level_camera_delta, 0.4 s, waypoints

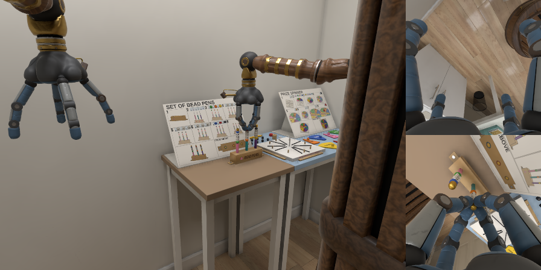R 196 264 1017, 0 100 0, 81 0 59, 9, tips 0 -14 179, 15 -1 179, 1 14 179, -14 0 179. L -359 135 587, 0 100 0, 79 0 62, 195, tips 0 110 179, 110 0 179, 0 -110 179, -110 0 179. Base. Camera 1225, -1 28 96, 100 2 0

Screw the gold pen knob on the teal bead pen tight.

R499501500501594499491t500504498i495501498m500495497r506500497 L500500500 B500500500
